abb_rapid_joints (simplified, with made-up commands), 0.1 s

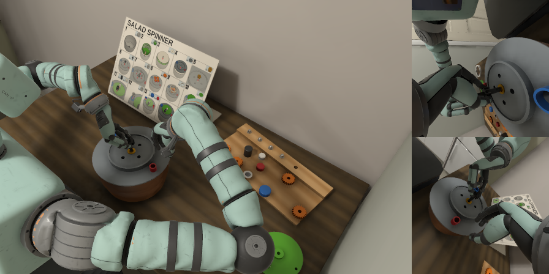R joints 63 70 -31 128 127 -86 14, 396 -138 188, 0 0 -100, 16 99 0, 26, tips 12 20 105, 20 59 105, 5 59 105. L joints 70 42 -44 133 101 -76 -26, 356 -38 180, 48 -40 -78, 66 75 2, 11, tips 13 -20 105, 13 -50 106, 6 -37 55. Torso joints 188. Base. Camera -8 -572 878, 54 40 -74, 62 -78 3
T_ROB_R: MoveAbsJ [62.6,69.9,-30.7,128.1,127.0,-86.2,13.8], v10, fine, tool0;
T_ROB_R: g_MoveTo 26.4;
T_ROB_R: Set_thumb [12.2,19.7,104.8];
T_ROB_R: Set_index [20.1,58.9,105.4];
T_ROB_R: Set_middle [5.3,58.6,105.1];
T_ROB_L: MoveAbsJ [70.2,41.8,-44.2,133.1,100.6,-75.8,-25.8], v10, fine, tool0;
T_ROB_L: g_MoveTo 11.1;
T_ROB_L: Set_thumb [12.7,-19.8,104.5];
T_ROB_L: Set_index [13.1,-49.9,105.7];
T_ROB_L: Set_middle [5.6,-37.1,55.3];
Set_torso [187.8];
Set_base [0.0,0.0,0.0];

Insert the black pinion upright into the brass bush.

T_ROB_R: g_MoveTo 26.6;
T_ROB_R: Set_thumb [12.3,19.6,104.7];
T_ROB_R: Set_index [20.9,58.3,105.2];
T_ROB_R: Set_middle [5.3,59.0,105.7];
T_ROB_L: MoveAbsJ [70.0,41.7,-44.3,133.1,100.4,-75.8,-26.0], v10, fine, tool0;
T_ROB_L: g_MoveTo 0.0;
T_ROB_L: Set_thumb [13.8,-27.7,102.6];
T_ROB_L: Set_index [14.1,-42.6,103.6];
T_ROB_L: Set_middle [5.5,-37.1,55.1];
Set_base [0.0,0.1,0.0];
